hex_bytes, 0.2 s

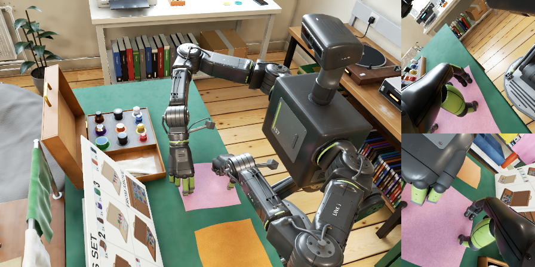R 18 839 638, 2 100 -2, 19 -3 -98, 43, tips 15 18 124, 24 76 125, 6 75 126, -10 40 66, -22 39 59. L 154 838 664, 0 100 2, 19 2 -98, 42, tips 15 -18 124, 24 -76 126, 6 -76 125, -10 -41 66, -21 -39 59. Base. Camera 1635, 5 69 72, 100 -8 0

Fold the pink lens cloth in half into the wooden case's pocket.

8088028168008008008DC8008008008008008008008008008008008008008008007FD80A8118008008008E7800800800800800800800800800800800800800800800800800800
